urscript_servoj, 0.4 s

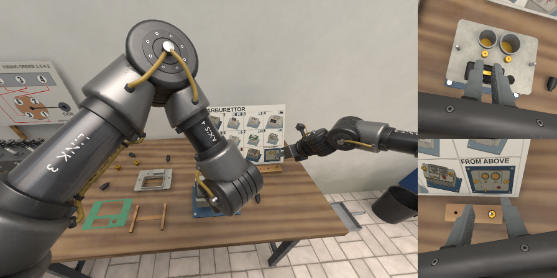R joints 98 40 -117 90 -36 -9 -66, 687 -265 964, 53 25 -81, 42 -91 0, 38. L joints 117 -18 -124 124 -72 -18 61, 458 36 992, 58 11 -81, 20 -98 0, 13. Torso joints 769. Base. Camera 135 10 1476, 77 9 -63, 12 -99 0
servoj([1.7017, 0.7002, -2.0354, 1.5735, -0.6246, -0.1652, -1.1564]) # right
rq_move(166) # right
servoj([2.0505, -0.3127, -2.1612, 2.1621, -1.2536, -0.3211, 1.0566]) # left
rq_move(225) # left
set_torso([0.769])
set_base([0.000, 0.000, 0.0000])

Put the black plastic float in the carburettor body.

servoj([2.0336, -0.3192, -2.1741, 2.1629, -1.2542, -0.3417, 1.0598]) # left
rq_move(255) # left
set_base([0.000, 0.000, -0.0003])
